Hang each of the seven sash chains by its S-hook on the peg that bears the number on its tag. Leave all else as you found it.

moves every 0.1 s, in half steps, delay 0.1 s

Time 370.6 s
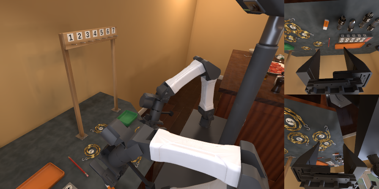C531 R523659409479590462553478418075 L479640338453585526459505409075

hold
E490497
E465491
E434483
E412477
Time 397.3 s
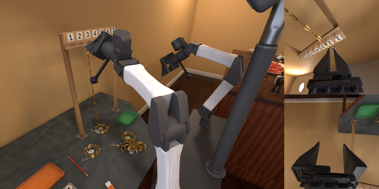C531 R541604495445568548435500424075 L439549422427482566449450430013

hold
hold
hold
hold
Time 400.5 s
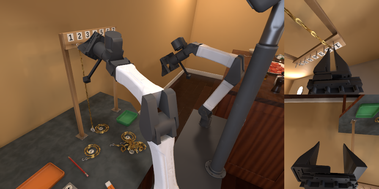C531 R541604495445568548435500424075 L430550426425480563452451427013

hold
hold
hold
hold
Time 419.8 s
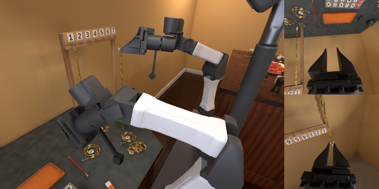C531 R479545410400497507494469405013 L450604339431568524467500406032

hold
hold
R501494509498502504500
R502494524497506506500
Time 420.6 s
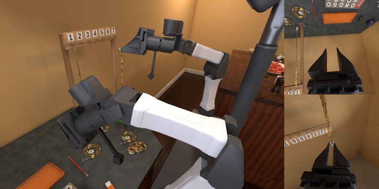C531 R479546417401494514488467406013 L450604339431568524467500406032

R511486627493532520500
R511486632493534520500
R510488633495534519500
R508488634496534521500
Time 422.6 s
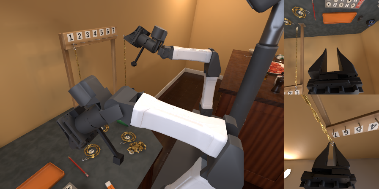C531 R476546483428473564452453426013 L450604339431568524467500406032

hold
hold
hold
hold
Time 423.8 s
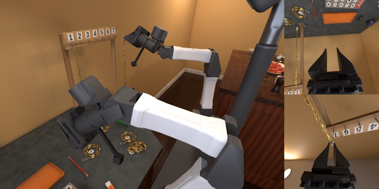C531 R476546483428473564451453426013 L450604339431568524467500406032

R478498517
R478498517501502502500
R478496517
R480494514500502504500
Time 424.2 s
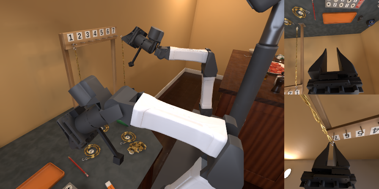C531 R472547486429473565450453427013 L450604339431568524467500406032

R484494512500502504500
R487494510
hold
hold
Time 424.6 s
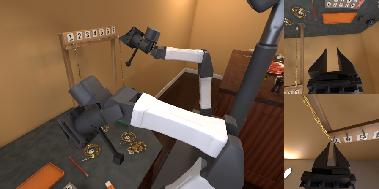C531 R468548488430473566450453428013 L450604339431568524467500406032

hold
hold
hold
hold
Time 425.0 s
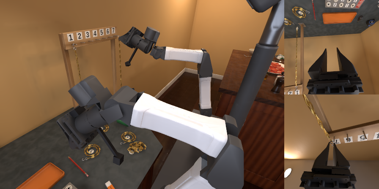C531 R468548488430473566450453428013 L450604339431568524467500406032

hold
hold
hold
hold
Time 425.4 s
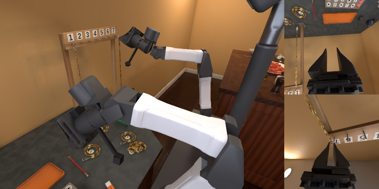C531 R468548488430473566450453428013 L450604339431568524467500406032

hold
hold
hold
hold
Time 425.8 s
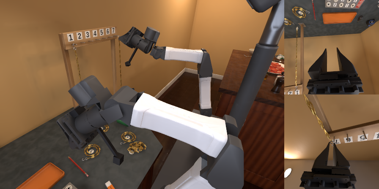C531 R468548488430473566450453428013 L450604339431568524467500406032

hold
hold
hold
hold
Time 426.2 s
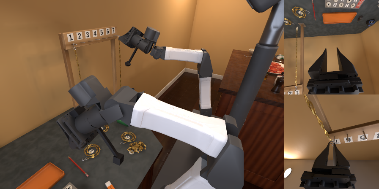C531 R468548488430473566450453428013 L450604339431568524467500406032

hold
hold
hold
hold
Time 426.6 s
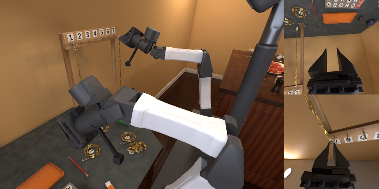C531 R468548489430473566450453428013 L450604339431568524467500406032

hold
hold
R498490504
R496488505500500504500
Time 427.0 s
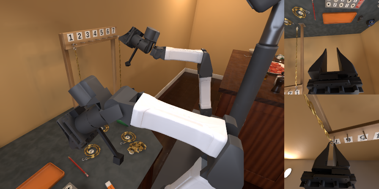C531 R468548489430473566450453428013 L450604339431568524467500406032

R492490507
R490494506
R486494508502502503500
R484494509
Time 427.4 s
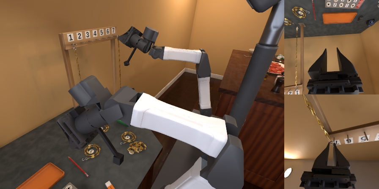C531 R466548490431472566450453428013 L450604339431568524467500406032

R485496511
R486498508
R491500505499500503500
R497504502
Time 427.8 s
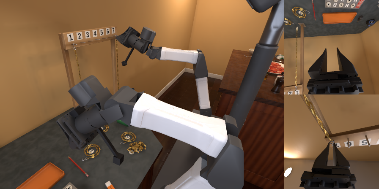C531 R463548491432472567449452428013 L450604339431568524467500406032

R498504501500500500500
hold
hold
hold
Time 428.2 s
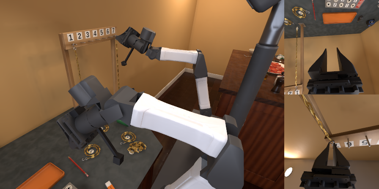C531 R463548491432471567450452428013 L450604339431568524467500406032

hold
hold
hold
hold
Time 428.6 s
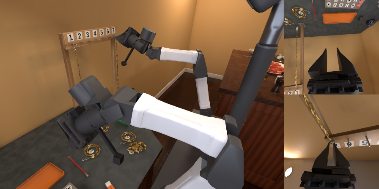C531 R463548491432471567450452428013 L450604339431568524467500406032

hold
hold
hold
hold
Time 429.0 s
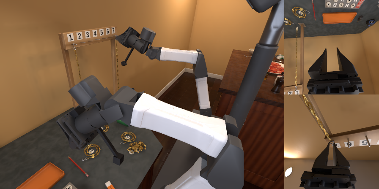C531 R463548491432471567450452428013 L450604339431568524467500406032

R499504503499500498519
hold
hold
hold
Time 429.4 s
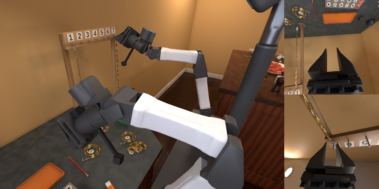C531 R463548491431472567449452428032 L450604339431568524467500406032

hold
hold
hold
R500502500
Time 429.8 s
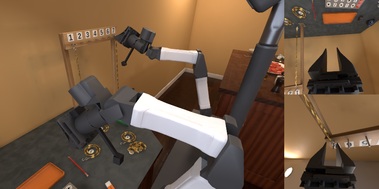C531 R463548491431472567449452428032 L450604339431568524467500406032

R503502498
R513504495
R523508487499498498500
R536508475500496496500
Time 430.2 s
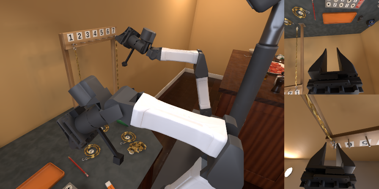C531 R464549490431472567449452428032 L450604339431568524467500406032

R548508463499494491500
R549522453498490485500
R543544450499488478500
R523574452499486470500
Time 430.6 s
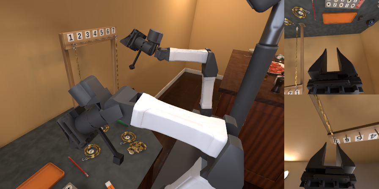C531 R473553483426478563450456426032 L450604339431568524467500406032

R504600454500484463500
R484620461498482457500
R475628464498482457500
R468630465498482457500
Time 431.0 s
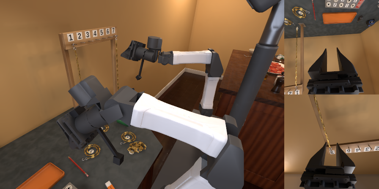C531 R472572475416499555448468421032 L450604339431568524467500406032

R463636464498480457503
R459642466497480455500
R459644468496480456500
R460640467494482457500
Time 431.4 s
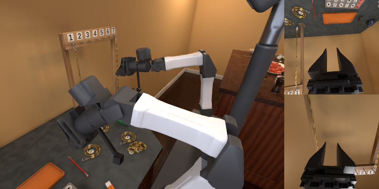C531 R465599468413524544452481414035 L450604339431568524467500406032

R464636465495482459500
R464634465493480460500
R464638465492480458500
R462638466490482459500
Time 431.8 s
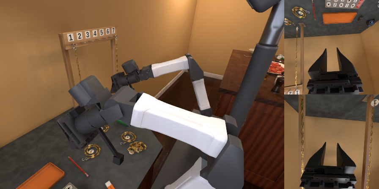C531 R457628461420552530460491409035 L450604339431568524467500406032

R464638465490482459500
R468634468491484461500
R471630470491486464500
R480620477493490472500
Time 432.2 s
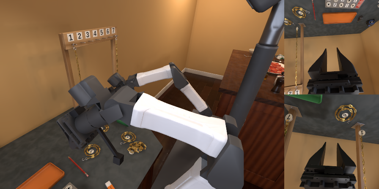C531 R450650456431570519467494406035 L450604339431568524467500406032

R487606482494492478500
R496586489496494486500
R496564493
R500542496
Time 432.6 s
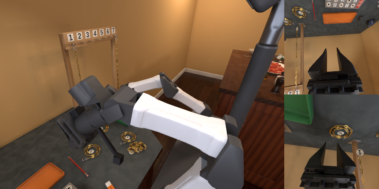C531 R448670453440579513471494404035 L450604339431568524467500406032

R498528497
R501520497
hold
hold
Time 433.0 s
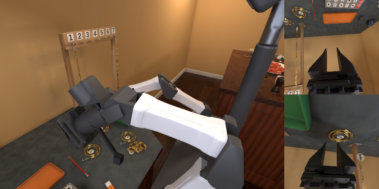C531 R447672453440579514471494405035 L450604339431568524467500406032

hold
R501526497500504496500
R498538497500510496500
R499540498500512496500
R502532499501510497500
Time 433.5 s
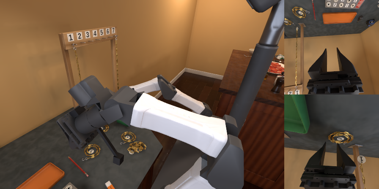C531 R447676453441579515468494405035 L450604339431568524467500406032

R500522500500508500500
R497514499501506502500
R499514498501506502500
R502520499500506500500
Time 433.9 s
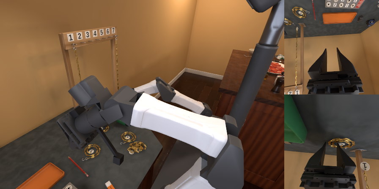C531 R447680453443580519462495407035 L450604339431568524467500406032

R504524500501506497500
R503520498
R504520500
R506522499
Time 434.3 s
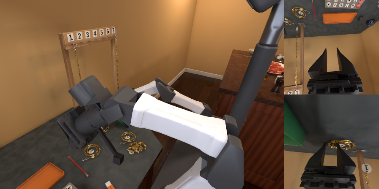C531 R447681453443579521459495409035 L450604339431568524467500406032

hold
R508524498500502496500
hold
hold
R506522499500500496465
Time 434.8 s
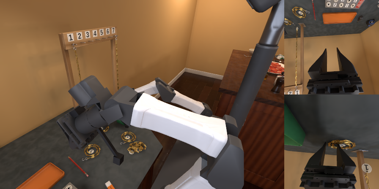C531 R447681453443579522459495409035 L450604339431568524467500406032

hold
hold
hold
hold
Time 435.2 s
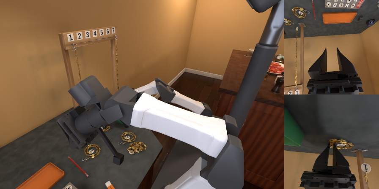C531 R446681453442579521459495409011 L450604339431568524467500406032

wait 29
L503500501
hold
hold
hold
hold
hold
R512518500
R512510497
R517498490500500496500
R523486480
R525472463500498496500
R518462448498498497500
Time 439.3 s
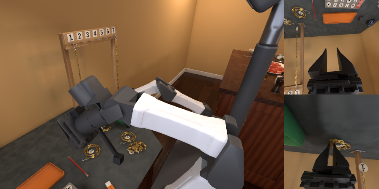C531 R449680450444580521460496409011 L450604339431568524467500406032

R515462434497498499500
R512470421497498499500
R514482411498496497500
R518494407499494494500
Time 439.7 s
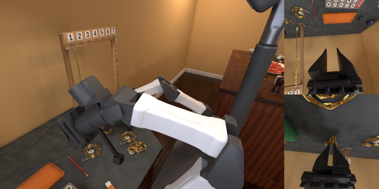C531 R452675436445582518462495408011 L450604339431568524467500406032

R523498408499494494500
R533502409499494494500
R546506411498494492500
R555504415498494492500
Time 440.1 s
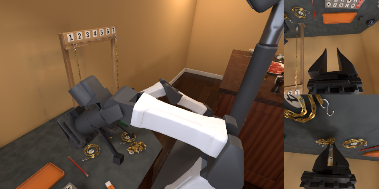C531 R457675418447584515466495406011 L450604339431568524467500406032

R564498419500492493500
R570494425499490494500
R574494428499490494500
R576496431500488496500
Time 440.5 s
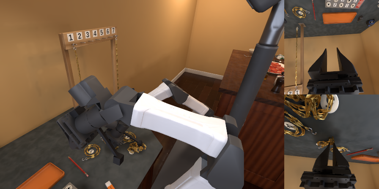C531 R469676403451586512470496405010 L450604339431568524467500406032

R578498435500488496500
R579502441500488496500
R572508449500488496500
R565512456500488496500
